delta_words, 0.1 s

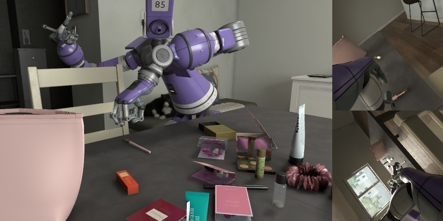R -406 -120 1145, 60 -60 -52, 16 74 -66, 96, tips 15 -13 123, 21 106 124, 4 107 125, -12 107 122. L -110 211 736, 0 100 0, 77 0 64, 11, tips 18 -28 106, 17 -66 107, 6 -43 74, -10 -40 66. Camera 268, 0 22 98, 100 0 0

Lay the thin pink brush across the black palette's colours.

R right 0t500500500i500499500m500499500r500499500 L left 9 down 30 away 7 close 2t499500500i500501500m500500501r500500501
